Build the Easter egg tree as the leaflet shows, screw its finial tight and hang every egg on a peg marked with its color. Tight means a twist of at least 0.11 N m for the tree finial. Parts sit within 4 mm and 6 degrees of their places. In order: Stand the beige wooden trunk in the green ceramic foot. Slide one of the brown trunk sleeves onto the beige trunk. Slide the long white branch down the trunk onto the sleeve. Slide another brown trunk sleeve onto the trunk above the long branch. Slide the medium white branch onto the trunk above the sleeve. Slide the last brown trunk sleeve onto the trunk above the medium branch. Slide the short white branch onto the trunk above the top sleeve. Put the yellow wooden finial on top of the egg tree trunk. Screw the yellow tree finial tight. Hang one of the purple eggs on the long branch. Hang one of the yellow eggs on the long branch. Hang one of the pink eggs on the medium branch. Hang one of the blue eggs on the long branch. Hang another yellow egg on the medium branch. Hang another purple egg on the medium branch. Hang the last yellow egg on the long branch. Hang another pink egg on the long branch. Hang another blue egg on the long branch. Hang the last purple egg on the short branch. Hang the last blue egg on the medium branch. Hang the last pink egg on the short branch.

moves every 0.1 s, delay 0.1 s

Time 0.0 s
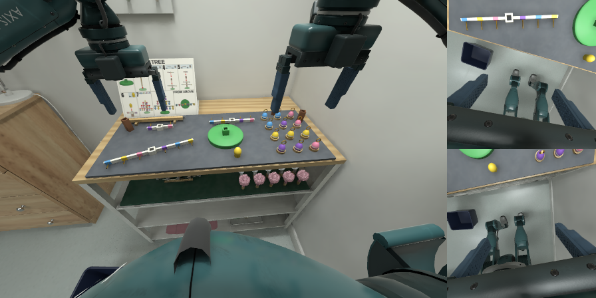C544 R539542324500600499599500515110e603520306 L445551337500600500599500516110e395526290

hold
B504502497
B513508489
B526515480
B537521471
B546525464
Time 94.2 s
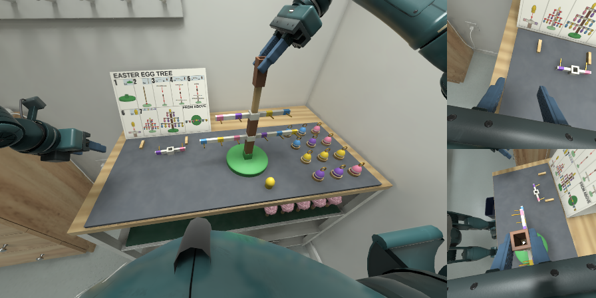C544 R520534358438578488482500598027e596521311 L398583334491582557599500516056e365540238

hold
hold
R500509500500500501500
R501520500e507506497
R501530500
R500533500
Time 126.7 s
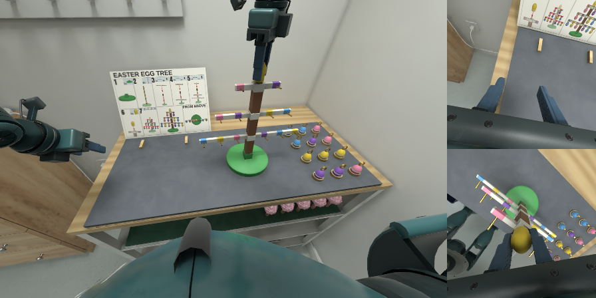C544 R522538358501600500557499582030e576497308 L397584333491582556599500516056e365547238

R501502501501554500500
R501502501501554500500
R500502501500553500500
R500502500500553500500e495491495
R500502500501553500500
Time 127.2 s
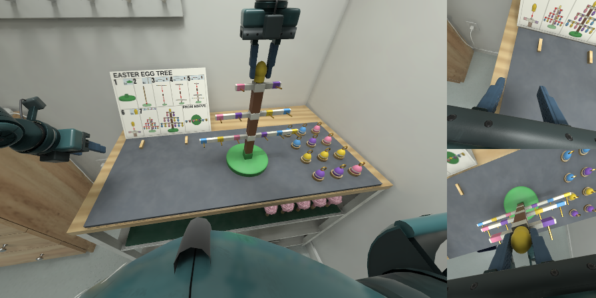C544 R522539358501600500600499496030e575494306 L397584334491582556599500516056e365547238

R500502500501553500500
R501502501500554500500
R500502501500553500500e500502501
R500502501501554500500
R501502501501553500500e501502501
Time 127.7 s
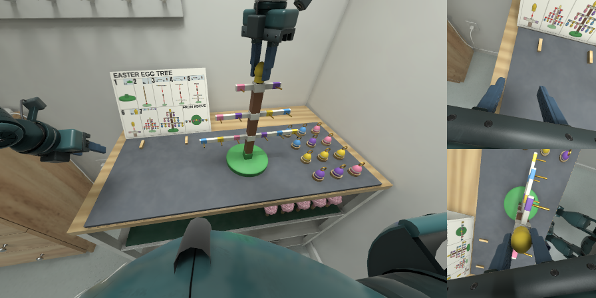C544 R522539358502600500552499415030e573491304 L397584334491582556599500516056e365547238

R500502500501550501510
R500502501501531501500
R500501501500512500500
hold
R500500500500496500500
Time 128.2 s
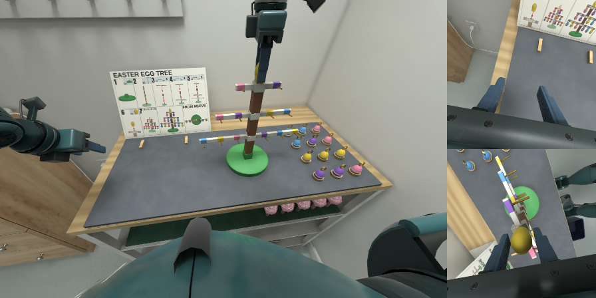C544 R522539358501600499496499400040e573491304 L397584333491582556599500516056e365547238

R500500500500477500500
R500500500500457500500
R500500500500448500500
R500500500500448500500e504508505
R500500500499447499500
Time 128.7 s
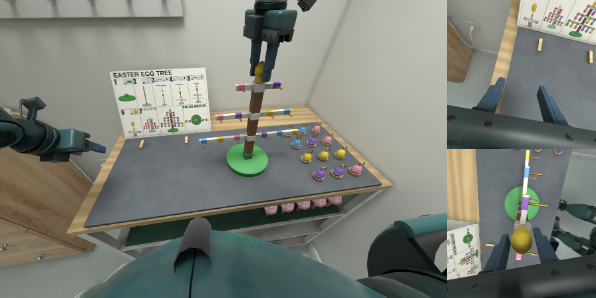C544 R522539358501600500556500417040e575494306 L397584333491582556599500516056e365547238

R500500500499447499500
R500501500499447500500e504507505
R500501500499447500500
R500500500500447500500
R500500500500446500500e502508505
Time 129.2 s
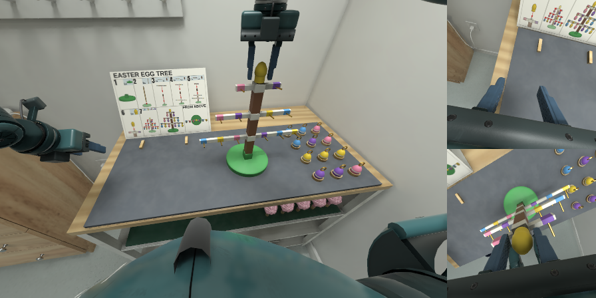C544 R522539358501600501600499503040e576499309 L397584334491582556599500516056e365547238

R500500500499447499500
R500500500499447499500e500506504
R500500500499447500500
R500500500500446500500
R500500500500446500500e501506503
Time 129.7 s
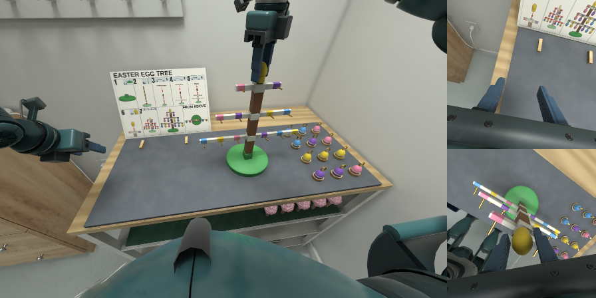C544 R522539358500600500551500586040e577503312 L397584334491582556599500516056e365547238

R500500500500446500500
R500500500499447499500
R500500500499447499500e499505503
R499500500500447500500
R500500500500446500500e500498499
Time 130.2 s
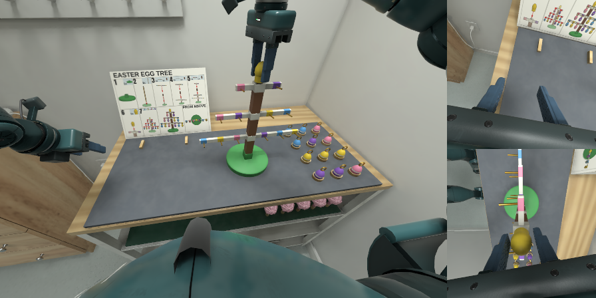C544 R522539358500600500454500589040e577507314 L397584333491582556599500516056e365547238

R501501500499447499500
R500500500500447500500e499501501
R499500500500446500500e500497498
R500499500500447499500e499496498
R500499500499447500500
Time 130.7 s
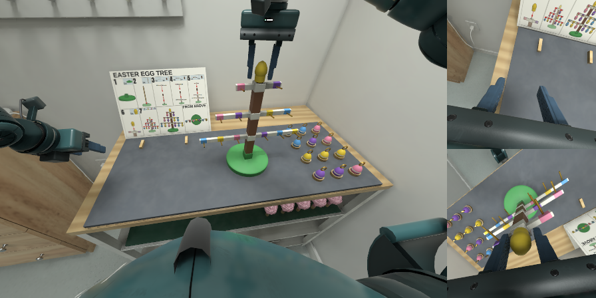C544 R522539358501600500400501508040e577507314 L397584333491582556599500516056e365547238

R500501500499451500500e500505503
R501501500500469500500
R500500500500489500500
R500500500500498500500
R500500500500500500460
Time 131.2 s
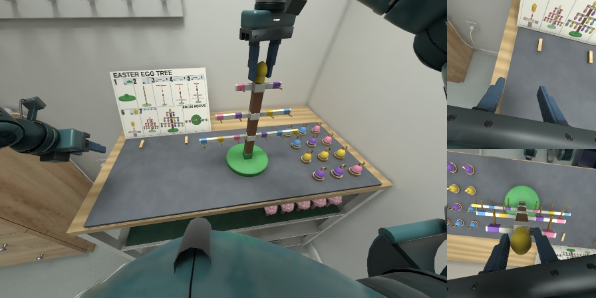C544 R522539358501600500412500453040e577508314 L397584334491582556599500516056e365547238

R500500500
hold
hold
hold
hold
R500500500500522500500
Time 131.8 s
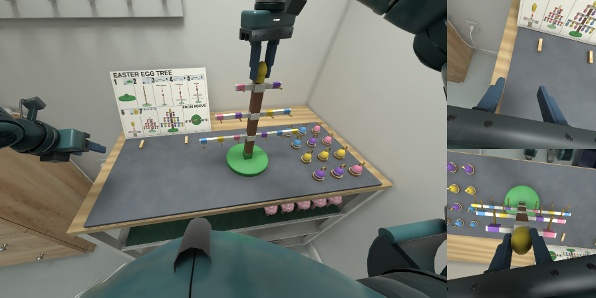C544 R522539358501600500412500453030e577508314 L397584333491582556599500516056e365547238

R500500500500545500500e500494497
R500500500501553500500
R500500500501553500500
R500500500500554500500e499493496
R500500500500554500500
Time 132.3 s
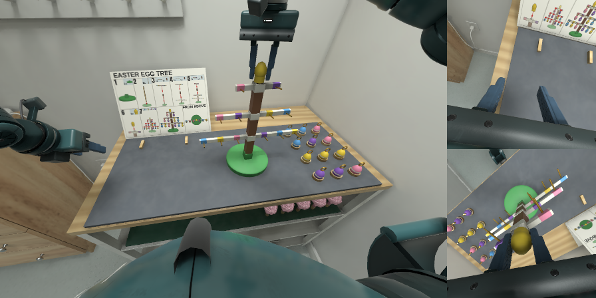C544 R522539358501600500406501534030e577506313 L397584334491582556599500516056e365547238

R500500500501554500500
R500500500501554500500e500492495
R500500500500554500500
R500500500500553500500e498491495
R499500500501554500500
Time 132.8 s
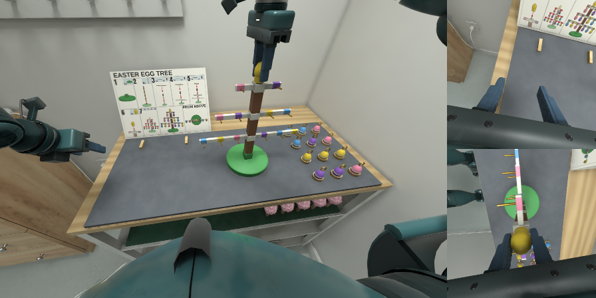C544 R522539358501600499479501598030e577502311 L397584334491582556599500516056e365547238

R500500500501554500500
R500500500501554500500e498491495
R500500501501553500500
R500500501501554500500e496490494
R500500501501554500500
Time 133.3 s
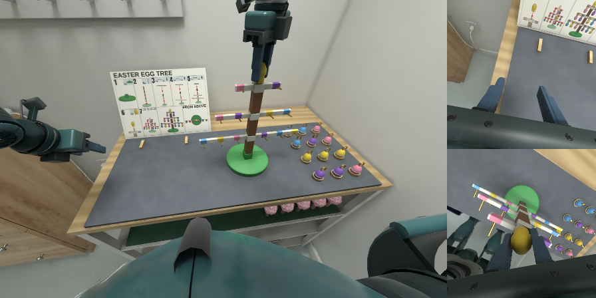C544 R522539358500600499572500570030e576498308 L397584334491582556599500516056e365547238

R500500500501554499500
R500500500500554499500e495490493
R501500500500554500500
R501500500501554500500
R500500500501554499500
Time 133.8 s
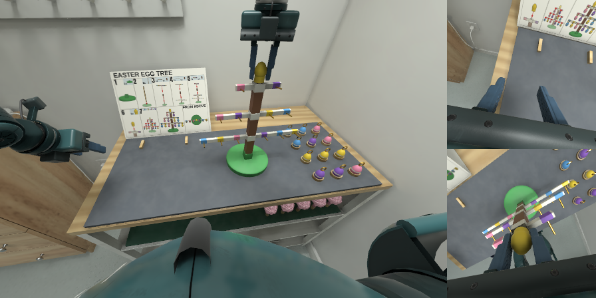C544 R522539358500600500597500475030e574493305 L397584334491582556599500516056e365547238

R500500500500554499500e497497498
R500499500500553500500e500501501
R501499500500553500500e502503502
R500499500500554500500
R500500500501550500510
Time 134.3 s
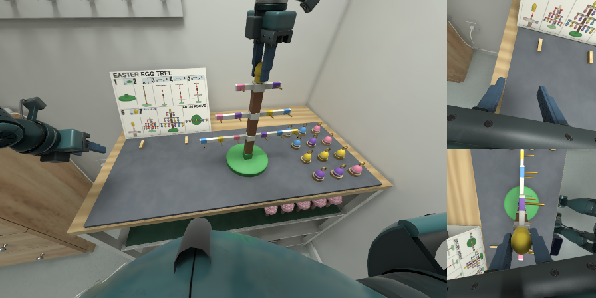C544 R522539358501600500530499405030e573492304 L397584333491582556599500516056e365547238

R499500499501531500500
R500500499500512500500
hold
R500500500499496500500
R500500500499477500500
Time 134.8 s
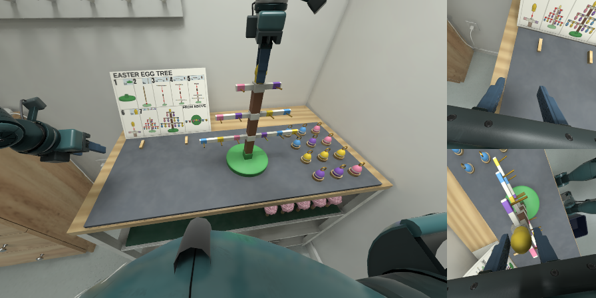C544 R522539358501600500492500400040e573490303 L397584333491582556599500516056e365547238

R500500500500457500500
R500500501500448500500e505509506
R500500500500446500500
R500500500499447500500
R500501500499447500500e502508505
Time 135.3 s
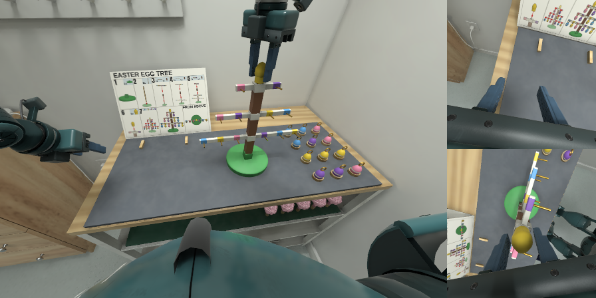C544 R522539358500600500569500428040e575495306 L397584333491582556599500516056e365547238

R500500500500447500500
R500499500500447500500
R500500500499447500500e502508505
R500501500499447500500
R500500500500446500500
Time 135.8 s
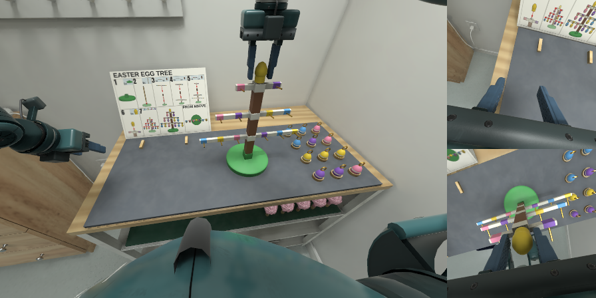C544 R522539358500600499598500519040e576499309 L397584333491582556599500516056e365547238

R500500500500446500500e501506504
R500500500500447499500
R499500500500447500500
R500500500499447500500e501507504
R501500500499446500500
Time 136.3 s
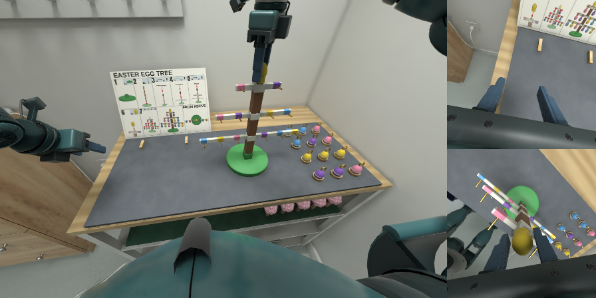C544 R522539358500600500537500593040e577504312 L397584333491582556599500516056e365547238

R500500500500447500500e500505503
R500501500500447500500
R500500500500446500500
R500500500500447500500e500500500
R500500500500447499500e499495497
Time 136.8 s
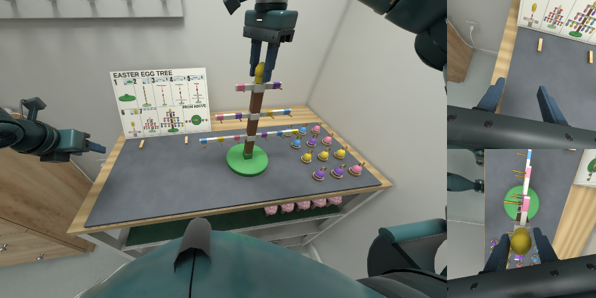C544 R522539358500600500440501580040e577508314 L397584333491582556599500516056e365547238

R500499499500447499500
R500500500499446500500e499502502
R500501501499447500500e500497499
R500500500500447500500
R500500499500450500500e500503502
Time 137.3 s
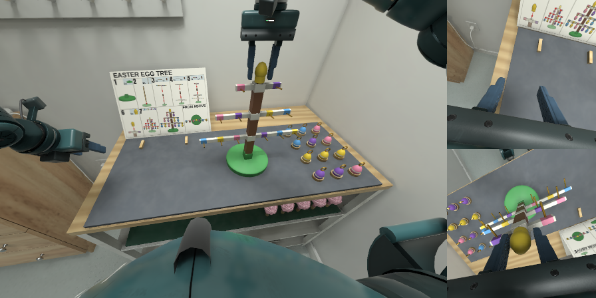C544 R522539358501600500400501493040e577507314 L397584333491582556599500516056e365547238

R500500500499469500500
hold
R500500500
R500500500500500500460
hold
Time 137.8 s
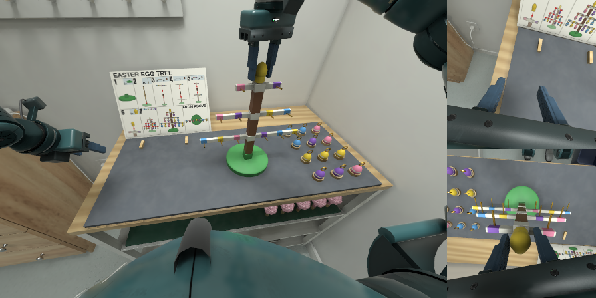C544 R522539358501600499410501457040e577507314 L397584333491582556599500516056e365547238

hold
hold
hold
hold
R500500500501523500500
R500501500501545500500e501494496
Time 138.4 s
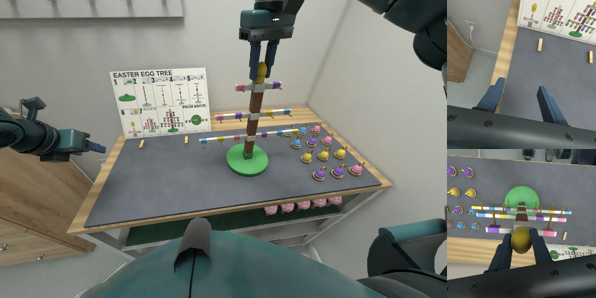C544 R522539358501600499408501460030e577507314 L397584333491582556599500516056e365547238

R501500500501553500500
R500500500501553500500
R500500501501553500500e499492496
R500500500500551499500
R500500500500539500500
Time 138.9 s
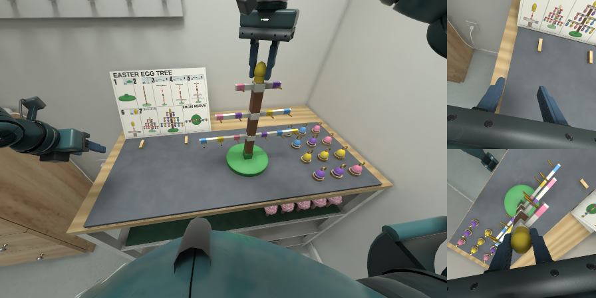C544 R522539358501600500416501555030e577504312 L397584333491582556599500516056e365547238

R500500500500525500500
R500500500500519500500e499495498
R500500500500518500500
R500500500500517500500
R500500500500520500500
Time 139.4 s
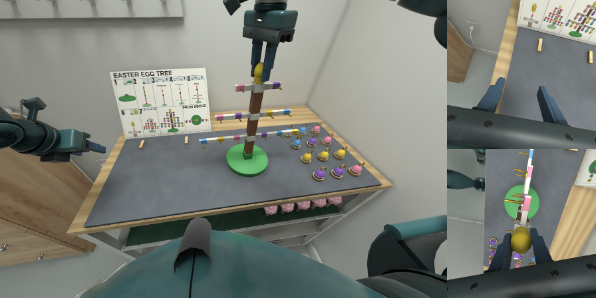C544 R522539358501600499450501586030e577502311 L397584334491582556599500516056e365547238

R500500500501532499500e498494497
R500500500501545499500
R500500500501552500500e497492495
R500500500501553500500
R500500500501553500500e497491495
